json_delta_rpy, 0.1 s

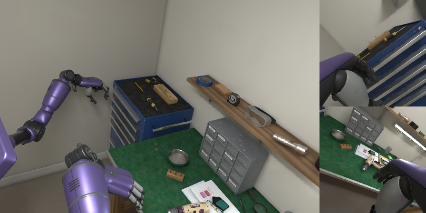R 656 94 259, 0 0 -100, 100 0 0, 168, tips 26 -19 216, 37 182 218, 7 183 219, -22 184 213, -49 181 180. L 645 1178 131, 33 10 -94, -90 -27 -34, 68, tips 26 -35 218, 42 -129 219, 11 -129 219, -17 -70 116, -38 -68 104. Camera 525 -687 1290, 27 80 -53, 96 -23 14

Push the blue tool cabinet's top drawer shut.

{"done": true}
